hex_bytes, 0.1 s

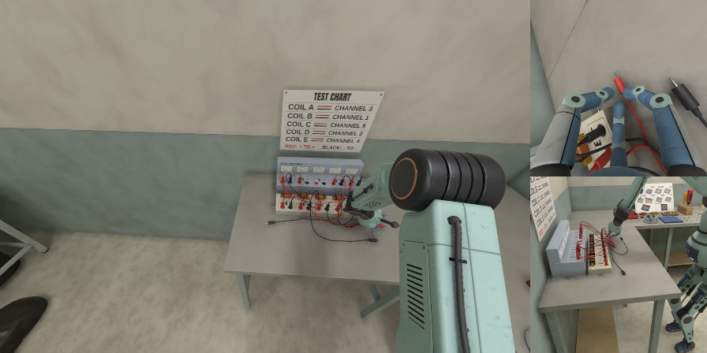R 484 660 448, 65 74 19, -71 68 -21, 16, tips 0 -16 147, 14 8 147, -14 8 147. Base. Camera 691, 0 66 75, 100 0 0

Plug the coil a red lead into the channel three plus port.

803810831800800800E3A800800800800800800800800800800800800
